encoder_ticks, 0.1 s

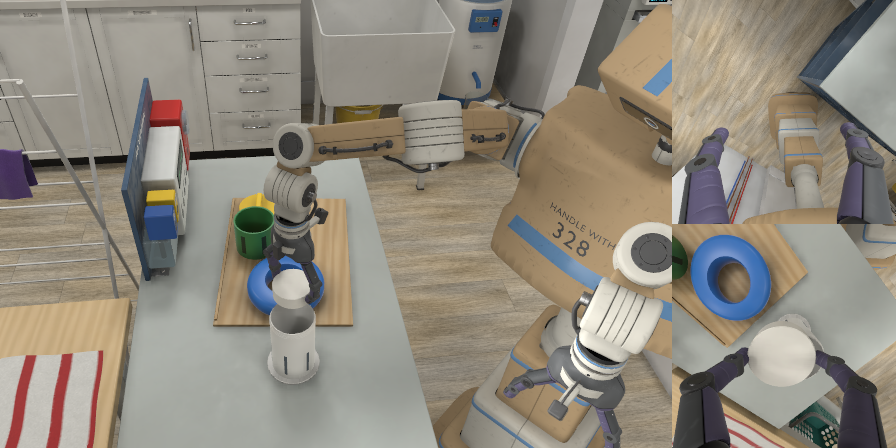R joints 119 -8 119 87 67 30 102, 421 -422 1077, -1 0 -100, 0 100 0, 69, tips 0 -45 146, 0 40 147. L joints 133 -3 -120 80 -66 48 -98, 402 77 1170, 0 0 -100, 0 -100 0, 126, tips 0 75 146, 0 -74 147. Torso joints 588. Base. Camera 933 108 1911, -56 -48 -68, -67 74 4
3404,1952,3402,3042,2807,2390,3210,69,0,-45,146,0,40,147,3567,2011,684,2961,1299,2589,935,126,0,75,146,0,-74,147,588,0,0,2048

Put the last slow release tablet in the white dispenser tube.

3397,1948,3446,2977,2800,2405,3282,53,0,-35,145,0,25,145,3567,2011,685,2962,1299,2589,936,126,0,75,146,0,-74,147,588,0,0,2048
